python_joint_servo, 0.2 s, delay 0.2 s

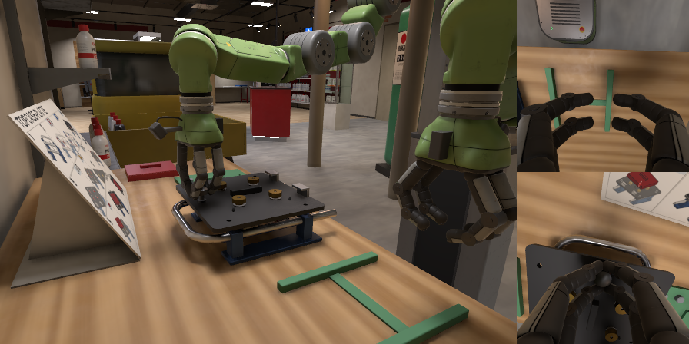R joints -15 38 29 27 142 116 -128, 642 -49 94, 0 0 -100, 25 -97 0, 0, tips 19 -6 147, 18 7 147, -18 7 147, -18 -6 147. L joints 18 -19 58 78 70 -159 -37, 432 311 113, 0 0 -100, -1 100 0, 24, tips 18 20 131, 18 -20 131, -18 -20 131, -18 20 130. Torso joints 801. Base. Camera 818 536 302, -44 -85 -28, -89 46 0
right.servo_j([-0.257, 0.658, 0.515, 0.474, 2.471, 2.018, -2.234])
right.gripper.move(0.000)
right.move_thumb(0.019, -0.006, 0.147)
right.move_index(0.018, 0.007, 0.147)
right.move_middle(-0.018, 0.007, 0.147)
right.move_ring(-0.018, -0.006, 0.147)
left.servo_j([0.311, -0.335, 1.017, 1.360, 1.220, -2.780, -0.651])
left.gripper.move(0.024)
left.move_thumb(0.018, 0.020, 0.131)
left.move_index(0.018, -0.020, 0.131)
left.move_middle(-0.018, -0.020, 0.131)
left.move_ring(-0.018, 0.020, 0.130)
torso.move(0.801)
base.move(0.000, 0.000, 0.000)

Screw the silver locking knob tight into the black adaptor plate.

right.servo_j([-0.257, 0.679, 0.410, 0.595, 2.441, 2.075, -1.313])
right.move_thumb(0.019, 0.010, 0.139)
right.move_index(0.018, -0.013, 0.136)
right.move_middle(-0.018, -0.016, 0.135)
right.move_ring(-0.018, 0.014, 0.136)
left.move_thumb(0.018, 0.021, 0.130)
left.move_middle(-0.018, -0.021, 0.130)
left.move_ring(-0.018, 0.021, 0.130)
